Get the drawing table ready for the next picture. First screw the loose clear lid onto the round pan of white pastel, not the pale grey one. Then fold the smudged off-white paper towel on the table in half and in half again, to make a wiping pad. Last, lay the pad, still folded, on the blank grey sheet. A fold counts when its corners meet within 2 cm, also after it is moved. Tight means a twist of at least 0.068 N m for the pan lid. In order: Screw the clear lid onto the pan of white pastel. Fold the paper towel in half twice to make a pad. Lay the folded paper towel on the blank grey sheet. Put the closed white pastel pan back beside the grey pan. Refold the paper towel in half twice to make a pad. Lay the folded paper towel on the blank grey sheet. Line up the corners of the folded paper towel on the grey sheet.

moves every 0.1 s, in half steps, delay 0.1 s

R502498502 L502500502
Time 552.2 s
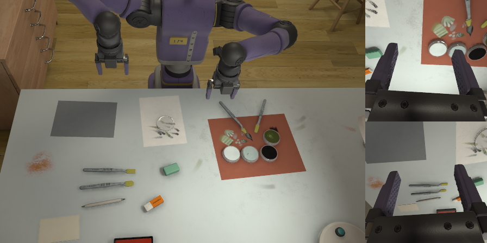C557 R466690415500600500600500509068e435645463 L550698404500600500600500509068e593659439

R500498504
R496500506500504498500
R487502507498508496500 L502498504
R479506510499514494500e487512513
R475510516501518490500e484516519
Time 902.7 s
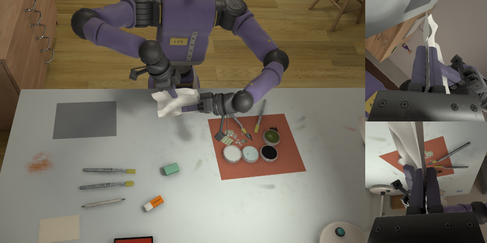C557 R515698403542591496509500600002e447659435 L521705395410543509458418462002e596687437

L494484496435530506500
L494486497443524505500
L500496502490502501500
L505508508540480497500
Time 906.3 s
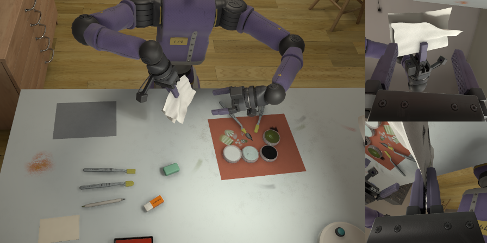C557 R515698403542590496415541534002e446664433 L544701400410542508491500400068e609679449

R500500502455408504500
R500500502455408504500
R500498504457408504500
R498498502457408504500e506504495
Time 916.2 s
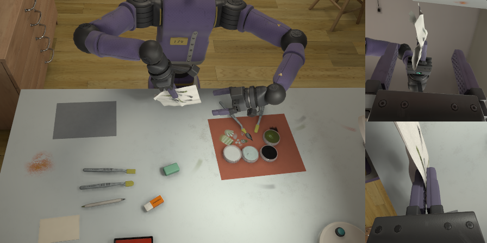C557 R515698403542591496491500400002e447669431 L544701400410542508491500400068e609674448

R500498504482460502500 L502500502499500494500
R500498502464420503500 L506502503499500488500
R498500502458410502500 L506504503499500486500
R498500502457410504500e504508494 L506502503499500486500
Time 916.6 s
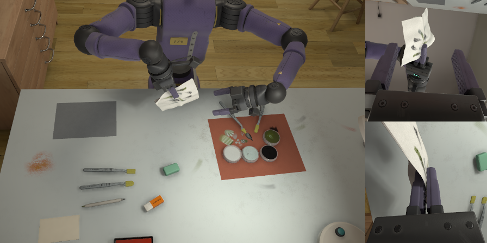C557 R515698403543590496537478410002e447671430 L545701400413549508491500400068e609672448

R500498504457408504500 L506502503499500486500
R500498504455406504500 L506504503499500488500
R500500502457408504500 L506504503497500488500
R500500502459414505500 L504502502497500488500
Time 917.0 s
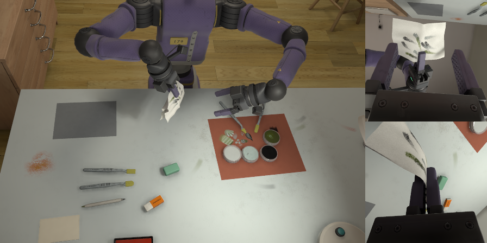C557 R515698403542591496585459466002e448673430 L547702400418557507491500400068e608669449

R500500504476448502500e502500498 L502500502499500492500
R500498504492482501500
hold
hold
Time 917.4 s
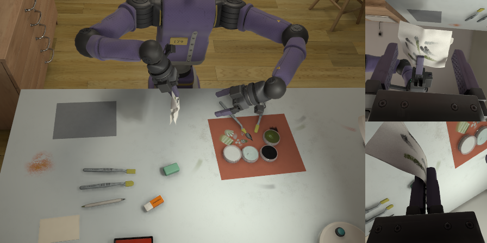C557 R515698403542591496590458492002e448673430 L547702400420560507491500400068e608669448

L482488504501500514500
L461476507504500526500
R498500502 L445466509503500532500
L431462510503500536500
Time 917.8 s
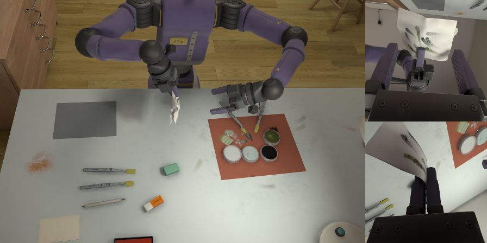C557 R515698403542591496590458492002e448673430 L540698401412546508491500400068e607671447

L425462510503500536500
L427464510503500536500
L437474509503500534500
L447486508503500532500
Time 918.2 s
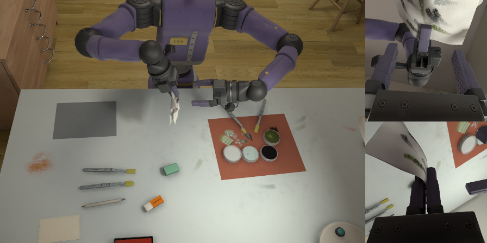C557 R515698403542591496590458492002e448673430 L524691402403521509490500400068e604677443

L457498506502498522500
L461506507501498512500e478518480
L463510507499500506500e479510482
L467514505500500502494
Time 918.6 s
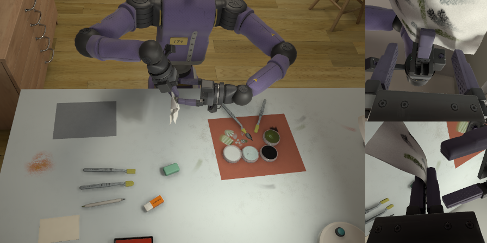C557 R515698403542591496590458492002e448673430 L515692403401509509491500400068e601681440

L469514505
L471512506500500500478
L477510506
L481508506498500500490
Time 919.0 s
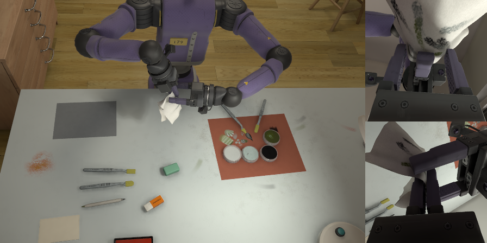C557 R514698403542591496590458492002e448673430 L509695403401509509491500400046e597683437

R502498502 L481508506498500500490
L482508504500500500490
L488504503
L492502503500500500494
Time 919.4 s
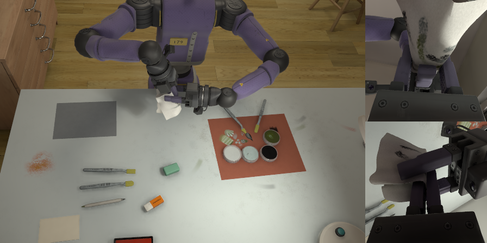C557 R514698403541591496591458492002e447673430 L506696404401509509491500400031e596684436

hold
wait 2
L494502503
L496514504501500492510
L500530504500500482503
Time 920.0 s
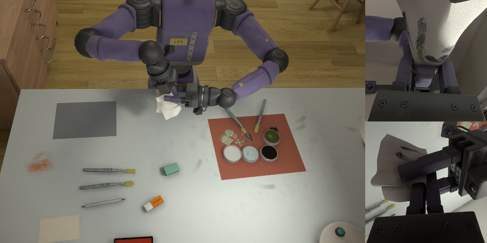C557 R514698403541591496591459492002e447673430 L506697404401509509491499400028e595684436

L502542504498500474492
L506542503497500470490
L510540503497500468490
L516540503499500468490
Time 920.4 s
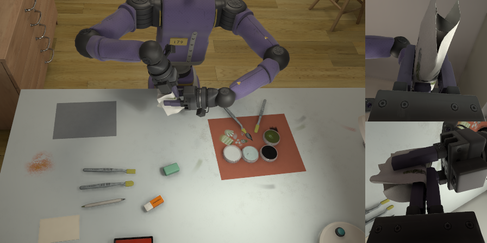C557 R515699403542591497590458492002e448673430 L507705403405529508491500400025e594677435

L518536502498500476490
L520540502499500488492
L518532502
L510516503
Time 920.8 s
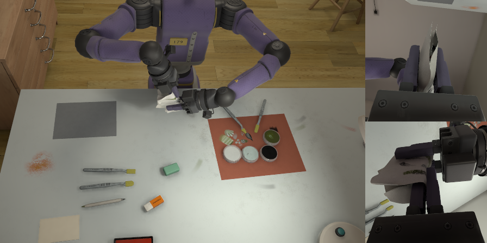C557 R515698403542591496590458492002e448673430 L510713403410542508491500400016e594676435

hold
hold
hold
hold
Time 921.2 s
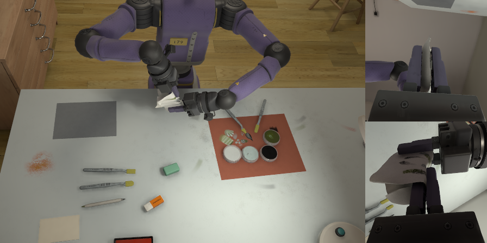C557 R515698403542591496590458492002e448673430 L511715403410542508491500400010e594677435

hold
L506498503500500500530
L512500503500500500540
R498498502 L524498502499500494540
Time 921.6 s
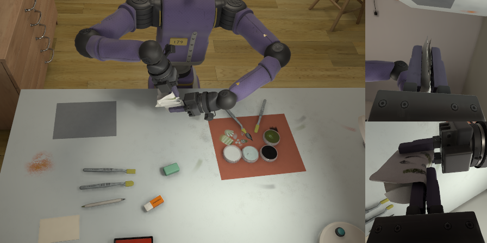C557 R515698403542591496590458492002e448673430 L512715403410542508491500400017e594677435

L536496501499500488540
L542492500497500484536
L544490498498500482500
L528494498499500488500
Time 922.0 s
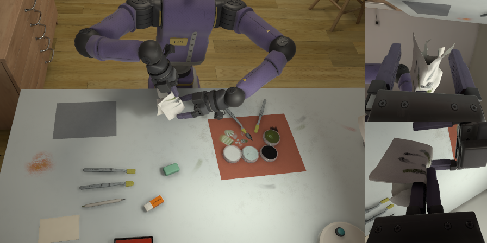C557 R514698403542591496590458492002e447673430 L521714403415553508491500400068e598671438

L510498501
hold
hold
R502498504506514499500 L524486502
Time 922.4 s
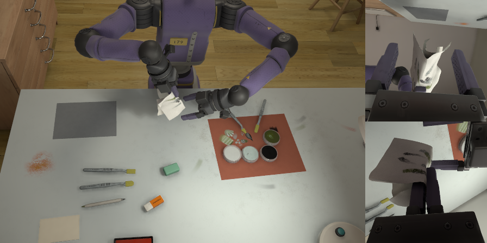C557 R514698403542591496590458492002e448673430 L522713402416554507491500400068e598670439

R502498504514532499500 L552474498
R502498504526556498500 L566468498
R500500502536578497500 L569466496
R500500502541588495500 L564468498
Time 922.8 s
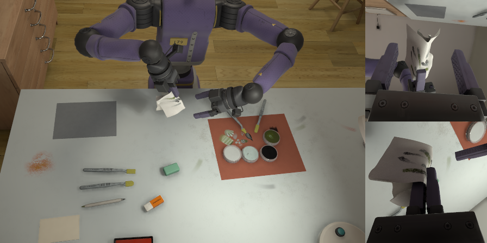C557 R515698403542591496577462449002e447672430 L535707401416554507491500400068e604668445

R500498502543592496500 L560470497
R500498502543592496500 L552474498
R500500502543592496500e502488502 L540480499500500498500
R498500504543596496500 L530484501500500496500
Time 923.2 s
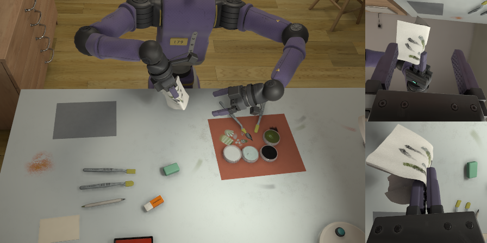C557 R515698403542591496521486403002e447670431 L547702400416554507491500400068e608667449

R498498504543596496500 L522488500499500492500
R500498502545594496500 L514492501499500490500
R500498502545594496500 L510494503499500492500
R498498502543594496500 L504496502
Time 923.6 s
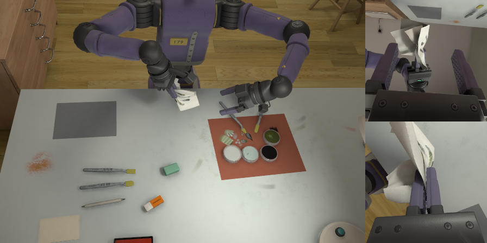C557 R515698403542591496451520415002e447668431 L551700400420559507491500400068e608665450

R498498504542590498500e502486502 L500498502500500498500
R500500504534574497500
R500500502522552498500
R500498502512528499500
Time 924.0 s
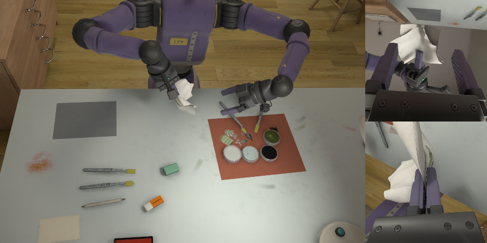C557 R515698403542591496416537461002e446666432 L551700400420560507491500400068e608665450

hold
hold
hold
R498500502508516499500 L490492519495488516484
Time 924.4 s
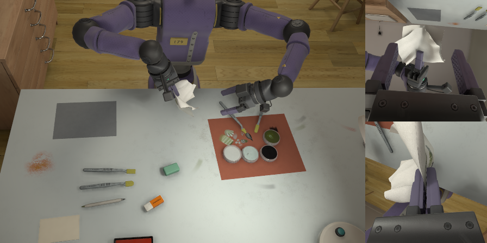C557 R515698403542591496414538465002e447666432 L551700400420560507491500400068e608665450

R498500502516534497500 L483486535489476533472
R500498504518540500500 L480484540484474541500
R500498504518540500500 L474486540484476545486
R500500502514532499500 L473490536482478543500
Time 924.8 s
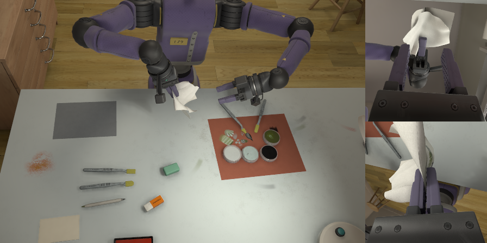C557 R515698403542591496409542496002e447665432 L547697407407534486511490401034e617673463

R498500502510524499500 L477496530483480537500
L487498517490488521500
hold
R500498502500500500500
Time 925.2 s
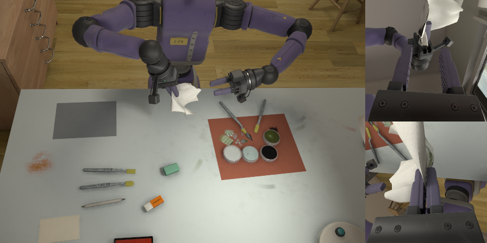C557 R515698403542591496410542508002e446665432 L544697411405516475523485404034e620678469

hold
L496498504500500496492
L476500504506498476500
R498500502 L456500500510494459486
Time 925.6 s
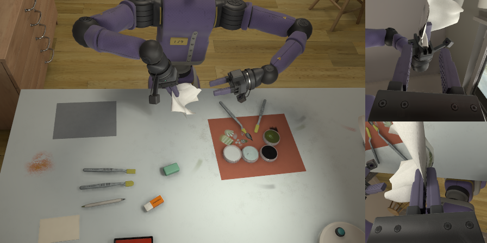C557 R515698403542591496410542508002e447665432 L541697411406524475522486403027e619676467

L452502496510492457500e468416453
L460504493509494465480e458412454
L474504494504496476500e465436469
L486502499501496486500e477468482
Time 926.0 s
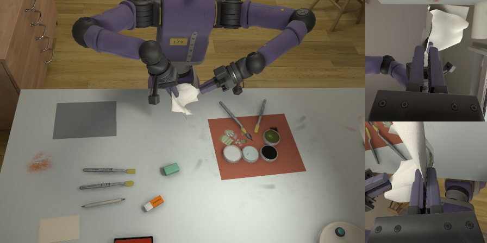C557 R514698403542591496410542508002e447665432 L533698409417549473522485404002e612659459

Le491490491
hold
L500500498499502506500
L501504490497504514500
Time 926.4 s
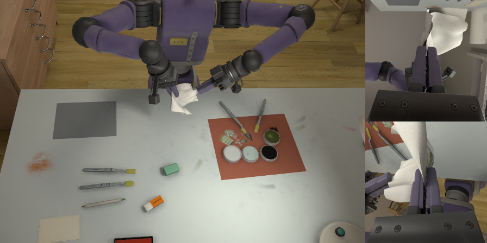C557 R515698403542591496410542508002e447665432 L532698409418550473523485404002e611659458

L501512486494504524500
L501518484493506534500
L501522484491506539500
L499524488491504539500
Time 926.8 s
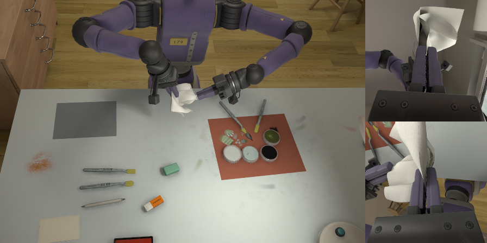C557 R515698403542591496410542508002e447665432 L532702405407528475522486403002e615677457

L495524492491504533500
L492520495494502526500
L494512499497502516500
hold
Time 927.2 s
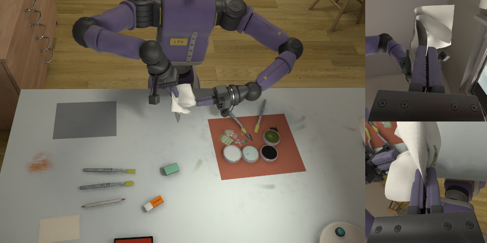C557 R515698403541591496409542508002e447665432 L532706403403508476522486404002e613690456

hold
hold
L500498502500498496511
L502496504501498492521
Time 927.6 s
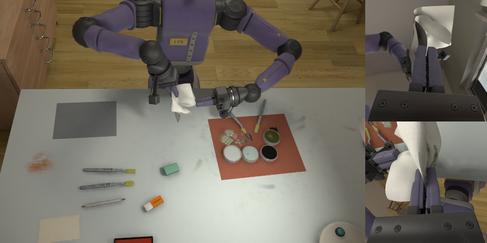C557 R515698403542591496409542508002e447665432 L532706403403508476523485404002e614690456

L513488513504498482500
L524478520509496471522
L530468527510494459500
L532464529510494453504e508416527
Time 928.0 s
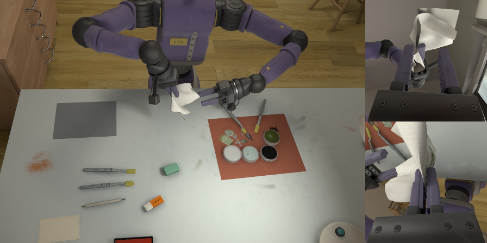C557 R515698403542591496410542508002e447665432 L536702407408530474522485404031e617677461

L524468526510494459500e500434520
L514476519509494469500e495452510
L507488511504498482500
L502496504501500494500
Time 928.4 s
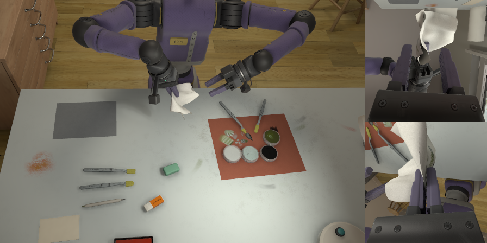C557 R515698403542591496410542508002e447665432 L540697410419552473523485404035e617667465

hold
hold
L488484501485508517504
L476472500472516526506
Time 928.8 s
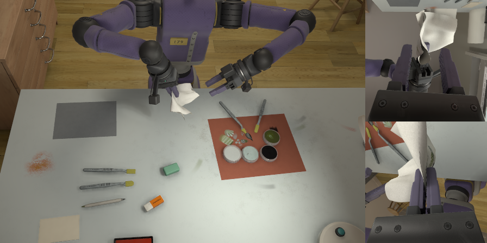C557 R515698403542591496410542508002e447665432 L539696410416546473521482404035e617668465

L468470495471516506500
L458472492474514480500
L447482491475512466500
L439496489477512466494
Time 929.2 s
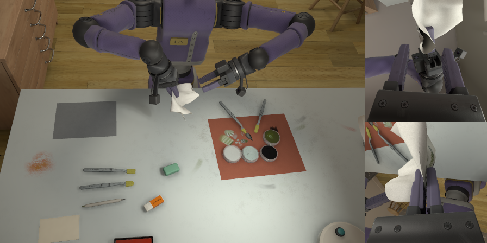C557 R515698403542591496410542508002e447665432 L531690408417549474507462408041e612662458

L437504489482510474500
L441508489489506485484
L462506495499500494500
L486502503508494503488
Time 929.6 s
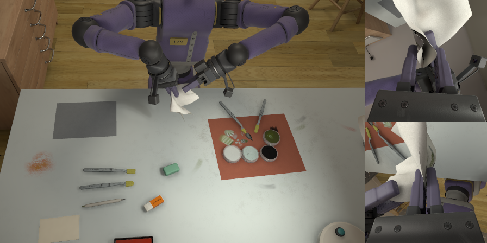C557 R514698403542591496410542508002e447665432 L518692405423558473496454411020e601652449

L497500506521484512500
L499498506529478519495
L499498506533478519500
L500496504531480515500
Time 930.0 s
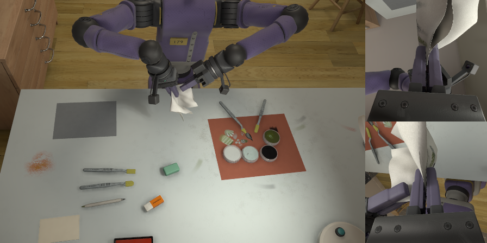C557 R514698403542591496410542508002e447665432 L518692406420554473513473405002e601652449

L498496504521484510500
L498496504513490507500
hold
hold
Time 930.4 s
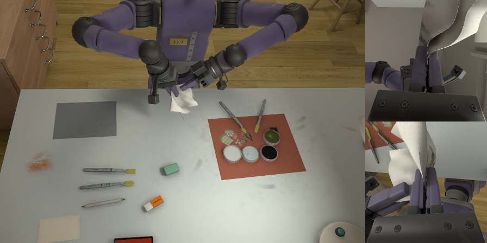C557 R514698403542591496410542508002e447665432 L518692406420554473522485404002e601651450

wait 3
L502496504
hold
hold
L502498500527496508500
L502498500557490517500
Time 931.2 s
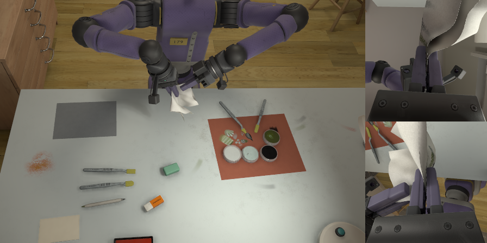C557 R515698403542591496410542508002e447665432 L518692406419554477524494403002e601653449

L502498500575488520500
R500500504 L502498498582486523500
L502498496586484523500
L503498494588484524500
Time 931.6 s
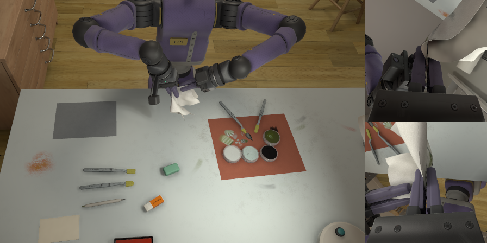C557 R515698402541591496409542509002e447665432 L518692406412548502528554420003e600660444

L505500492586482525500
L505500490575482520500
L507500493516492503500
L505498492451502488517
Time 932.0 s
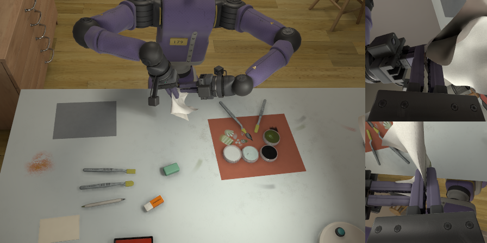C557 R515698402542591497410542510002e447665432 L518692406407534515523584451004e600666441

L504498494421506479500
L508496495416506479531
L522490506431506482500
L539488513447504487507
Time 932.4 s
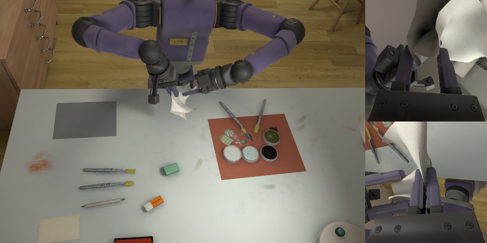C557 R514698403542591496410542508002e446665433 L520691406414550495528539412034e603659446

L559492515448496496500
L569496516446490501500
L565508516454500498500
L557522513465512491500
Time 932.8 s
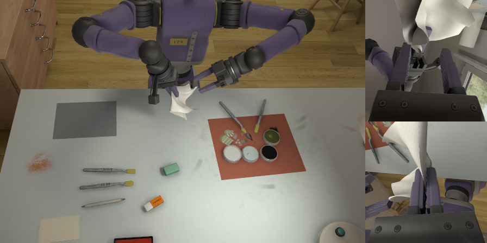C557 R515698403542591496410542508002e446665432 L534690409415546474531502405036e614663461

L546534506475514484500
L536534505484510481500
L520520504491504485500
L506506504
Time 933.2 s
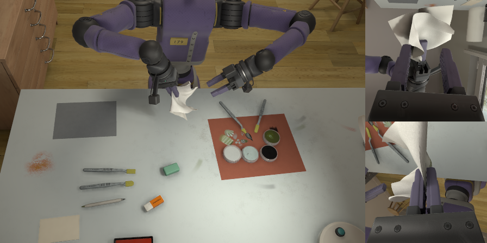C557 R515698403542591496410542508002e447665432 L542697409419551473523485404036e617668465

hold
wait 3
L498500502
L496500502
hold
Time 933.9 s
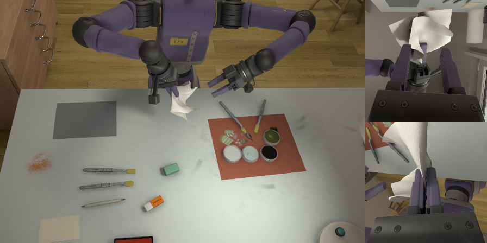C557 R515698403542591496410542508002e447665432 L542697410419552473523485404036e617667465

hold
hold
L478502518500500500494
L457506528500500500486
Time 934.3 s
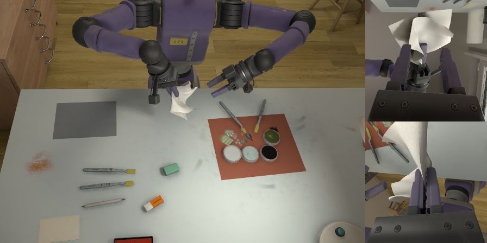C557 R515698403542591496410542508002e447665432 L540698411419552473523486404036e617667465

L448510518
L449514504500500500466
L462512499
L478506498
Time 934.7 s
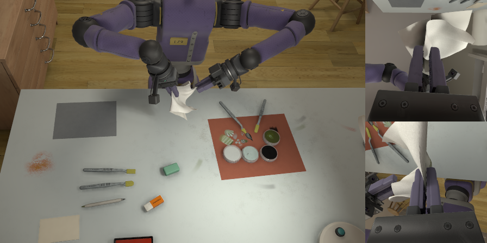C557 R514698403542591496410542508002e447665432 L530700412419552473523486404001e612662458

L492502501
L498502502500502502500
L501504494501510510500
L505506484502516518500
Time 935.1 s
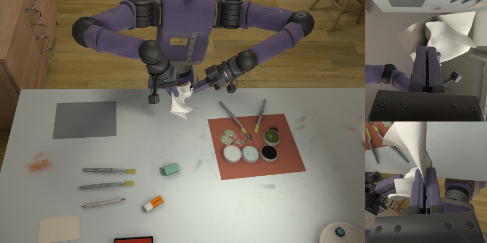C557 R514698403542591496410542508002e447665432 L529701411416550476520487403001e612666456

L506510478504520524500
L504514478504522528500
L500516480505520531500
L495516484505518531500
